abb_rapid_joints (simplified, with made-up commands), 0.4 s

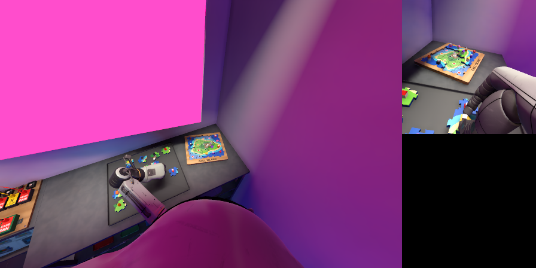R joints -62 11 98 -47 -113 122, 441 315 89, 38 13 -91, 35 -94 2, 1, tips 20 42 148, 22 70 150, 8 53 79, -14 50 71. Torso joints 712. Base. Head 9 50. Camera 106 12 868, 64 10 -76, 15 -99 0
MoveAbsJ [-61.6,10.8,98.1,-47.0,-112.6,121.5], v10, fine, tool0;
g_MoveTo 0.5;
Set_thumb [19.6,42.0,148.2];
Set_index [21.9,69.8,150.3];
Set_middle [8.3,53.5,79.4];
Set_ring [-13.7,50.4,70.8];
Set_torso [712.0];
Set_base [0.0,0.0,0.0];
Set_head [8.6,49.7];

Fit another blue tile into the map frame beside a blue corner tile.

MoveAbsJ [-60.3,9.7,99.9,-46.9,-110.4,118.4], v20, fine, tool0;
g_MoveTo 0.2;
Set_thumb [20.0,46.1,147.1];
Set_index [22.6,65.0,148.9];
Set_ring [-13.6,49.6,71.4];
Set_base [-0.1,0.0,0.0];
